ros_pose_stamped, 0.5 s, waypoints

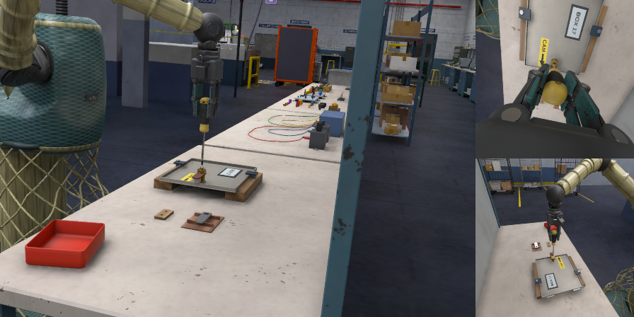R 757 -104 256, -1 3 -100, 99 14 0, 31. Camera 1506 -1291 466, -45 86 -24, 87 48 7
pose: {position: {x: 0.7574, y: -0.1038, z: 0.2559}, orientation: {x: -0.657, y: -0.754, z: -0.011, w: 0.014}}
gripper: {position: 0.0306}

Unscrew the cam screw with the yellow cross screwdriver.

pose: {position: {x: 0.7580, y: -0.1047, z: 0.2512}, orientation: {x: -0.662, y: -0.749, z: -0.011, w: 0.015}}
gripper: {position: 0.0006}
